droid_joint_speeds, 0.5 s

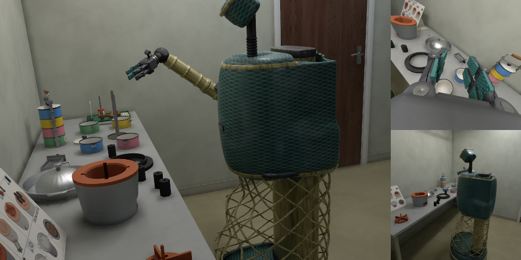R joints 135 119 83 120 122 66 -28, 473 -601 374, 78 53 -33, 56 -83 0, 46. Torso joints 541. Base. Camera 686 1503 639, -23 -93 -27, -96 26 -8

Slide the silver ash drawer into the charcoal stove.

[-0.10, -0.48, -0.34, -0.32, 0.07, 0.00, -0.31, 0.59, 0.001, 0.000, 0.000, 0.000]
